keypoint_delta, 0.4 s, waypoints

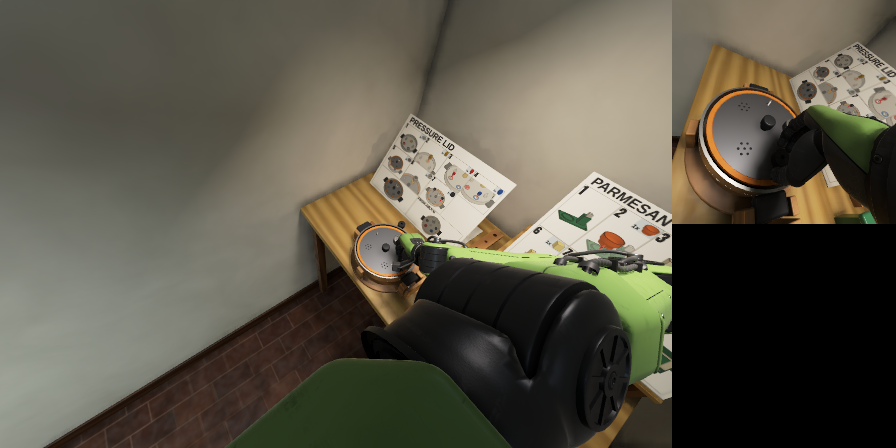R 203 705 374, 1 100 0, -2 0 100, 33, tips 15 23 125, 24 71 126, 6 70 125, -10 41 64. Base. Head -37 54. Camera 785, 0 81 58, 100 0 0

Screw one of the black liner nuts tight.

R500500500530499516469500483t500500500i500499499m500500500r500499502 B500500500
